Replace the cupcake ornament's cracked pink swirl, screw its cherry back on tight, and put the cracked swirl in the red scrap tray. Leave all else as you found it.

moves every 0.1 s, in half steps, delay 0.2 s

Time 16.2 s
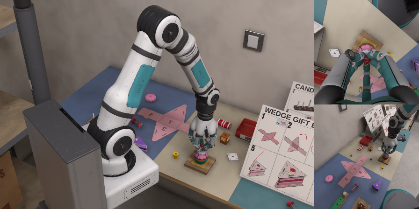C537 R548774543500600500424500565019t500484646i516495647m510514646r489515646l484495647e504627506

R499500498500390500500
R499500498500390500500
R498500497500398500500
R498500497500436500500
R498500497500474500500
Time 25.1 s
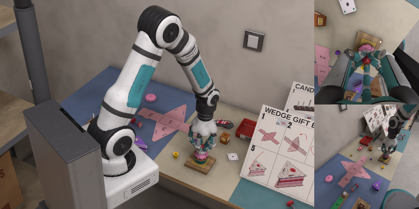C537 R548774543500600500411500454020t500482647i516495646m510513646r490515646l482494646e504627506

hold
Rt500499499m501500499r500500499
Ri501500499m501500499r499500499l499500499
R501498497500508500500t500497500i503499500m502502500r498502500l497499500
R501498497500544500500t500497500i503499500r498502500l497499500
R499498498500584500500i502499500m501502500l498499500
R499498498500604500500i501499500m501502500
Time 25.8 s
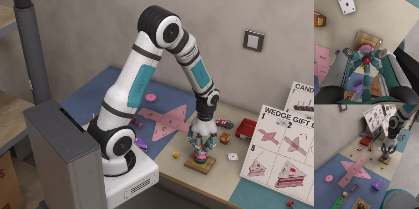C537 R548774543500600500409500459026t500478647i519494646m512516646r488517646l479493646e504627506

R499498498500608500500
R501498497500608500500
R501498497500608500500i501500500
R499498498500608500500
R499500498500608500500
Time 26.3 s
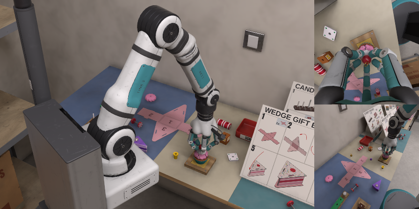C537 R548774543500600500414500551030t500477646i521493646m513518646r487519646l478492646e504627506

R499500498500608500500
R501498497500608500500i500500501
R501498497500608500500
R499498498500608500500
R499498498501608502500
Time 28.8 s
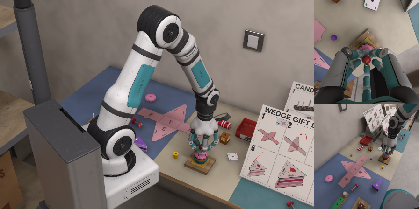C537 R548774543500600500438500422030t500477647i522493647m513518646r487519646l478492647e504627507

Ri499500500l501501500
Rt500504500i496501500m498498500r502497500l504502500
Rt500505500i495501499m497497500r502496500l505502499
Rt500505500i494502499r502496500l506502499
Rt500505500i495502500m497496500r503496500l506502500
R499498498500474500500t500499500i501500500m498496500r500500499l501500500
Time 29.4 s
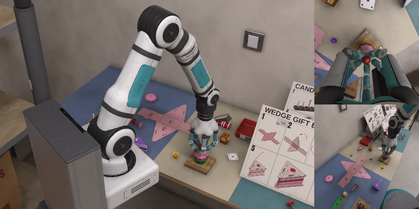C537 R548774543500600500438500422024t500480647i518494647m512516646r488516647l481494647e504627507

R498500497500432500500t500502499i498501499m499498499r502497499l503501498
R498500497500404500500t500506497i492502496m496495496r505493496l508503495
R501498497500394500500t500510495i487504493m494491494r508489494l513505493
R501498497500394500500t500511494i485504492m492489493r509488492l514506492
R501498497500394500500m493489493l514505492
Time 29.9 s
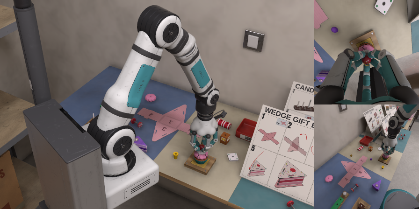C537 R548774543500600500495500400021t500482647i517495647m510515646r489515647l483494647e504627507

R499498498500394500500i486503492
R499498498501394502500
R501498497501394502500
R500498496500394500500
R498498497502394499500
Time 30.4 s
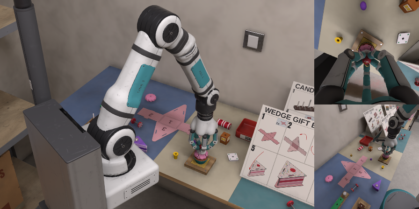C537 R548774543500600500573500432020t500482646i516496646m510514646r489515647l483494646e504627507

R499498498500394500500
R501498497500394500500
R501498497500394500500
R501498497500394500500
R499498498500394500500t500509495i486502492
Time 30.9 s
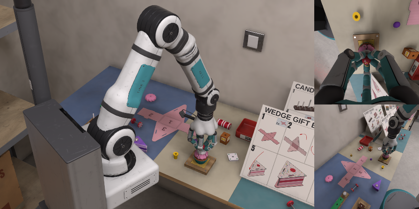C537 R548774543500600500597500523020t500482646i516496646m510514646r489515647l483494646e504627506

R499498498500394500500
R498498497500394500500
R500498496500394500500
R501498497500394500500
R501498497500394500500
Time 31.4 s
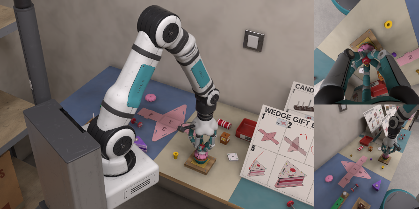C537 R548774543500600500536500593020t500482646i516495646m510514646r490515646l483494646e504627506

R499498498500394500500
R499498498500394500500
R499498498500394500500
R501498497500394500500
R501498497502394499500
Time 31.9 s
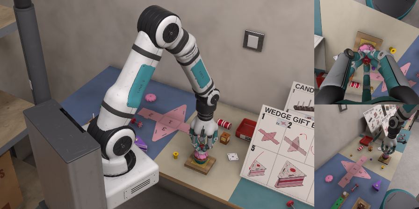C537 R548774543500600500443500582020t500482646i516495646m510514646r490515646l483494646e504627507

R501498497502394499500
R498496497500394500500
R498498497500394500500
R501498497502394499500
R501498497500420500500
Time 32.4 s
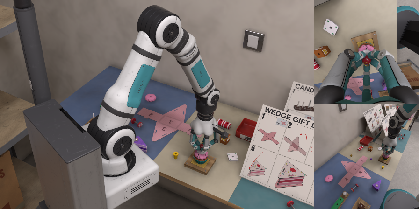C537 R548774543499600500400499498020t500482646i516495646m510514646r490515646l483494646e504627506

R499498498500462500500
R499498498i486502493m492491494r508489493
Rt500507497i490500495m494494496r505492495l509504495
hold
Ri490501495m495494496l509503495
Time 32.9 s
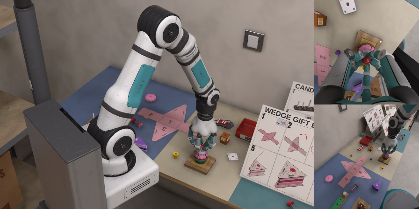C537 R548774543500600500411500454020t500482647i516494646m510514646r489515646l482494647e504627506

Rt500503498i495501498m498497498r503496498l505502498
Rt500500499i500501500m501500500r501500500l501500500
Ri501500500r500501500l499500500
Rt500499500m500501500
Ri500499500m500501500r499500500
Rt500499500i501499500m501501500r499501500l499500500
R501498497500528500500t500497499i503499499m502502499r498502499l497499499
R501498497500572500500t500498499
R501498497500600500500t500499500l498499500
R499500498500606500500t500499501m501501501
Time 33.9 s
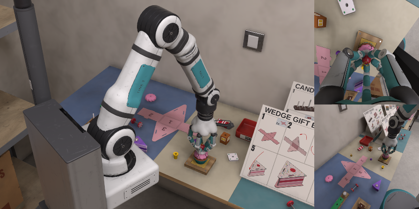C537 R548774543500600500405500468027t500478646i519494646m512517646r487517646l480494646e504627506

R499500498500608500500i501500501m500501501r500500501
R499498498500608500500m500501501
R499498498500608500500
R498498497500608500500
R500498496500608500500
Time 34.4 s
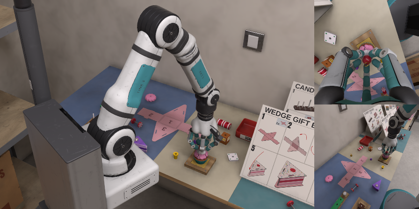C537 R548774543500600500421500561030t500477647i522493647m513518647r487518647l478493647e504627506

R501498497500608500500
R499498498500608500500
R499498498500608500500
R499498498500608500500
R501500497501608502500
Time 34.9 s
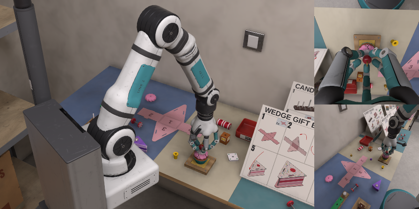C537 R548774543500600500518500598030t500477647i522493647m513519647r487518647l478493647e503627506

R501500497501608502500
R501498497500608500500
R499498498500608500500
R499498498500608500500
R501498497500608500500
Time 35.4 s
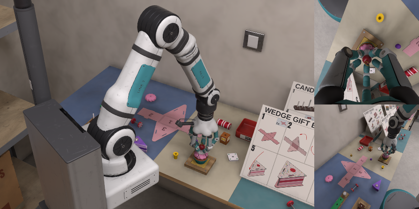C537 R548774543500600500588500547030t500477647i522493647m513519647r487518647l478493647e504627507

R501498497500608500500
R499498498502608499500
R499498498502608499500
R498498497500608500500
R500498496500608500500
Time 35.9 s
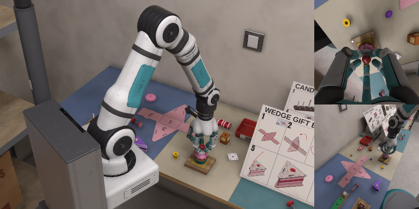C537 R548774543500600500588500452030t500477647i522493647m513519647r487518647l478493647e504627506

R501500497500608500500
R499498498500608500500
R499498498500608500500
R499498498500608500500
R501500497500608500500
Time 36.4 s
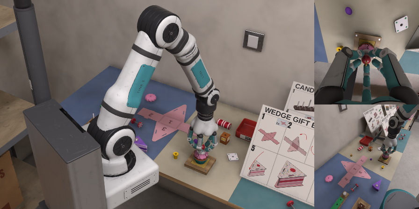C537 R548774543500600500497500400030t500477647i522493647m513519647r487518647l478493647e504627506

R501498497500596500500
R499498498500556500500
hold
hold
R501498497502500499500t500501500i499500500m500499500r501499500l501500500
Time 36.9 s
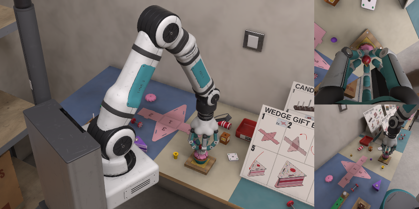C537 R548774543500600500437500422030t500477647i522493647m513519647r487518647l478493647e504627507

Rt500504500i496501500m498496500r503496500l504502500
R500498496500500500500t500505500i495502500m497496500r503495500l505502500
R498498497500492500500t500505500i495502500m497496500r503495500l505502500
R499498498500456500500i494502500m497496500r501499500l506502500
R499500498500418500500t500502499i498500499m499499499r502497498l503501499
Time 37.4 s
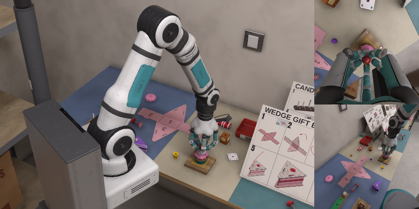C537 R548774543500600500438500422023t500480647i518494647m512516647r489515647l481494647e504627506

R501500497500398500500t500505497i493502496m496494496r506493495l508502496
R500500496500394500500t500509495i488503492m493490493r509488492l512504492
R501498497500394500500t500511494i485504491m491488492r510487491l515505491
R499498498500394500500i486504492
R499498498500394500500
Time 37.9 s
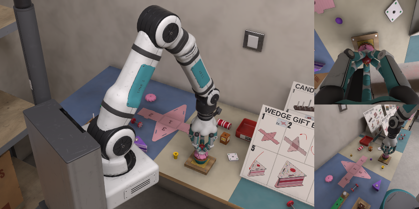C537 R548774543500600500521500402020t500482646i516495646m511514646r489514647l483495647e504627506

R501498497500394500500
R501498497500394500500
R501498497500394500500
R498498497500394500500
R498498497501394502500
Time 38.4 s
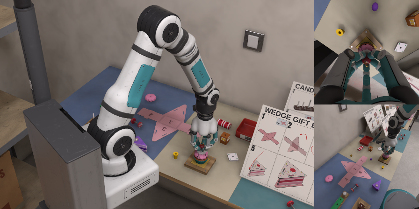C537 R548774543500600500589500454020t500482646i516495646m510514646r489514647l483495647e504627507

R499498498501394502500
R501498497500394500500
R501498497500394500500
R501498497500394500500
R501498497502394499500
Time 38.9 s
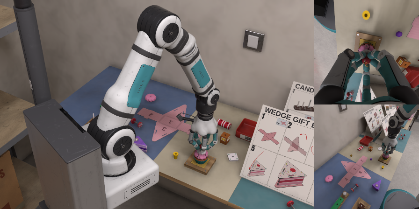C537 R548774543500600500583500556020t500482646i516495646m510514646r489514647l483495647e504627506

R499498498502392499500
R498498497500394500500
R499498498500394500500
R501498497500394500500
R501498497499394498500
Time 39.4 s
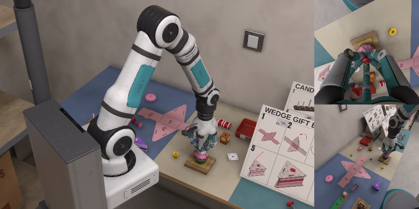C537 R548774543500600500509500600020t500482646i516495646m510514646r489514647l483495647e504627506

R501498497499394498500
R499498498500394500500m491490493r510488492
R499498498500394500500
R501498497500394500500
R501496497500394500500
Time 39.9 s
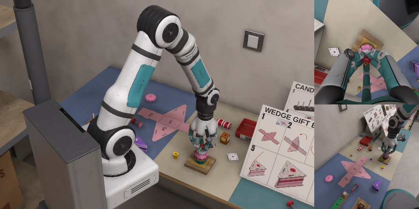C537 R548774543500600500417500555020t500482646i516495646m510514646r489514647l483495647e504627506

R499498498500394500500
R499498498502394499500
R500498496502400499500
R500496496500436500500
hold
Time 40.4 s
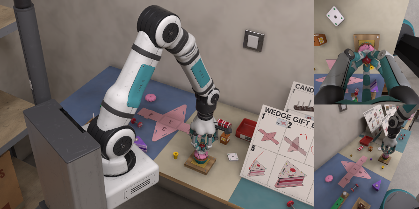C537 R548774543500600500404500471020t500482646i516495646m510514646r489514647l483495647e503627506

Rt500508496i489503494m492492494r508490494l513503493
Rt500506497i491502495m493494495r507491495l511503494
Rt500505498i493502497m495495497r505493497l508502496
Rt500502499i498501499m498498499r502498499l503501499
Rt500500499i500500499m501500500r500500499l500501500
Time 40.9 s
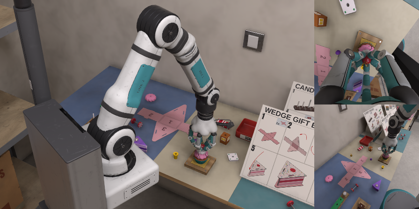C537 R548774543500600500411500454020t500482646i516495646m510514646r489515647l482495647e503627506

Rt500499500i500500499l499500500
Ri500500499m500500499r500500499
Rt500499500i501500500m500501500r500501500
R499500498500508500500t500497500i503499500m501503500r499502500l498499499
R499500498500544500500m502503499r498503499l497499499
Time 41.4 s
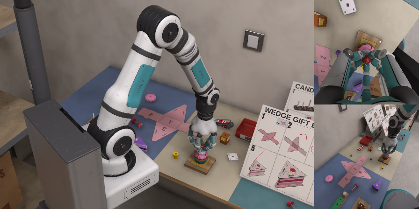C537 R548774543500600500411500454024t500480647i518495646m512515647r488516647l481494647e503627506

R499498498500584500500m502502500r498502500
R501498497502604499500i502499500m501501500
R501500497500608500500r500501500
R499500498500608500500
R499500498500608500500
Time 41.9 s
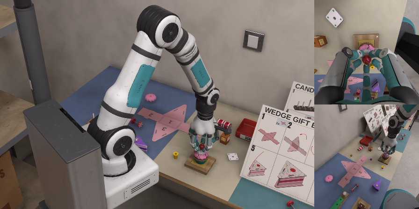C537 R548774543500600500403500524030t500477647i521493646m513518646r486518647l478493646e504627506

R499500498500608500500
R499500498500608500500m500501500
R499498498500608500500
R499498498500608500500
R501498497500608500500
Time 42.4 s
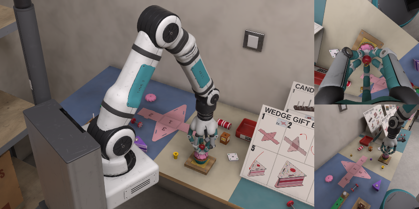C537 R548774543500600500458500591030t500477647i522493646m513518646r487519646l478493646e504627507

R501498497500608500500
R500498496502608499500
R499498498502608499500
R499498498501608502500
R499500498501608502500
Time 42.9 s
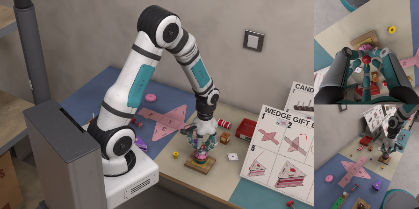C537 R548774543500600500553500585030t500477647i522493646m513519646r487519646l478493646e504627506

R501500497500608500500
R500498496500608500500
R498498497500608500500
R499498498500608500500
R499498498500608500500
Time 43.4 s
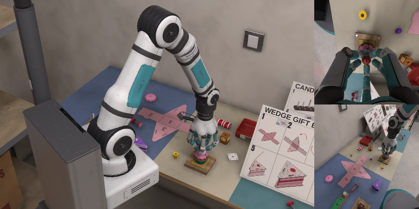C537 R548774543500600500600500502030t500477647i522493646m513519646r487519646l478493646e504627507

R501498497500608500500
R501498497500604500500
R501498497502568499500
R499498498502526499500
hold
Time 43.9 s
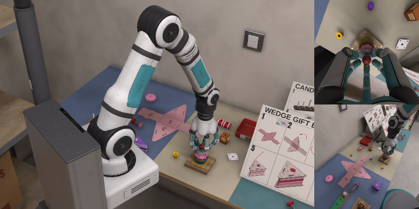C537 R548774543500600500559500419030t500477647i522493646m513519646r487519646l478493646e504627507

R499500498500500500500
hold
hold
R500498496500500500500t500502500i499500500m500499500r500499500l501500500
Rt500505500i496501500m498496500r503496500l504501500
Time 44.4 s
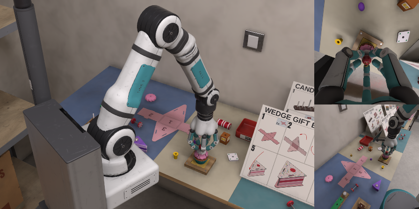C537 R548774544500600500555500416030t500477647i522493646m513519646r487519646l478493646e504627507

Rt500505500
R499498498500492500500t500505500i496501500m497496500r503496500l505501500
R499498498500458500500t500500499i495501500m497496500r503496500l505501500
R501498497500420500500t500500499i499500500m500501500r500500499l505501500
R501498497500400500500t500504498i497501498m498497498r502497498l503501498
R499498498500396500500t500509497i492502496m495493496r505493496l507503496
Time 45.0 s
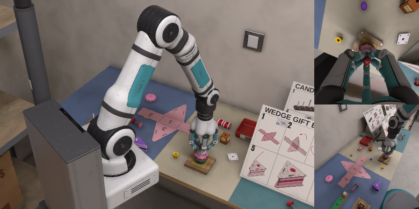C537 R548774543500600500571500430022t500481647i518494647m511515647r489515648l482494647e504627507

R499498498500396500500t500511495i487504492m492488493r509489493l511505492
R501498497500396500500t500511495i485504492m492487492r510488492l513505492
R501498497500394500500
R499498498500394500500i486503493l512504493
R499498498500396500500
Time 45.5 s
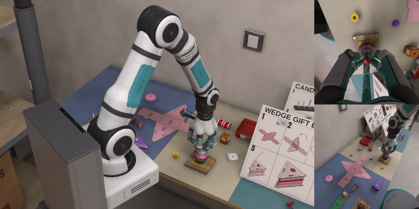C537 R548774543500600500598500517020t500483647i517495646m511515646r489515647l484495646e504627507

R499498498500396500500
R501496497500396500500
R501496497500396500500
R501496497500396500500
R499496498500396500500
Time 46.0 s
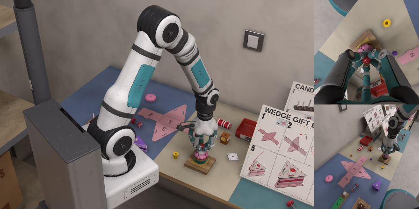C537 R548774543500600500542500591020t500483647i517495646m511515646r489515647l484495646e504627506

R499496498500396500500
R499498498500396500500
R501498497500396500500
R500498496500396500500
R498498497500396500500
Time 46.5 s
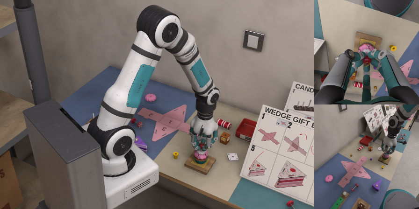C537 R548773544500600500450500586020t500483647i518495646m511515646r490514646l484495646e503627506

R499498498500396500500
R499498498502396499500
R501498497502396499500
R501496497500396500500
R501496497500402500500i486503492m491489492r509489493l511504494
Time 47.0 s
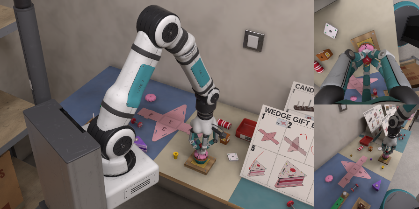C537 R548773543500600500400500499020t500483647i518495646m511514646r490514646l484495646e503627506

R499496498500438500500
R498494497
R498494497500496500500
hold
R501500497
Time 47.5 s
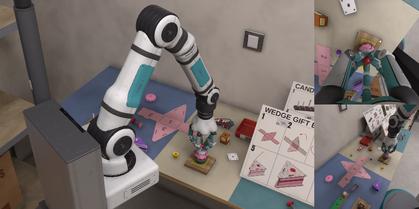C537 R548772543500600500411500454020t500483647i517495646m511515646r490515646l484495646e503626506

hold
R499498498
R499492498
R501486495500502500500
R514480484500506500500
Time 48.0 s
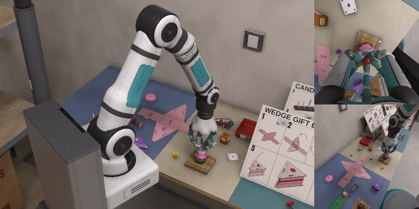C537 R548772543500600500411500454020t500483647i517495646m511515646r490515646l484495646e502626506

R526480470500510500500
R547490450500518500500
R563506434500524500500
R565530430500524500500
R558552437500522500500
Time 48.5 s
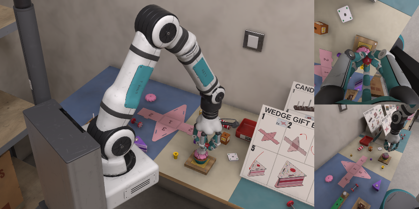C537 R555769536500600500407500463020t500483647i517495646m511515646r490515646l484495646e505626501

R544576452500516500500
R530586468499510498500
R515582482499506498500
R504566491
R501542497
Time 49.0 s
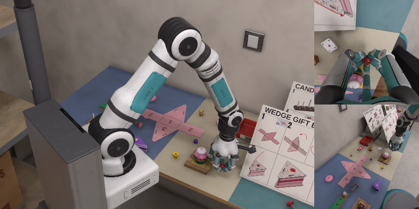C537 R568787523499600500403499478020t500483647i517495646m511515646r489515646l484495646e523637502

R499522498
R497508499
hold
hold
hold
